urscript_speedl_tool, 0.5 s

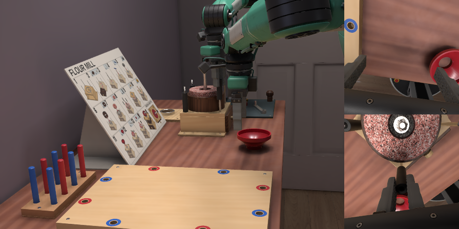R 135 280 1392, 1 100 0, 76 -1 65, 16. L 162 328 1124, 0 100 0, 25 0 97, 110. Base. Camera 1253, -1 26 96, 100 6 0

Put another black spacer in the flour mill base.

speedl(in_tool([0.000, 0.002, 0.078, 0.00, 0.00, 0.00]), a=5) # right
rq_move(255) # right
speedl(in_tool([0.000, 0.000, 0.000, 0.00, 0.00, 0.00]), a=5) # left
rq_move(0) # left
set_base([0.000, 0.000, 0.000])
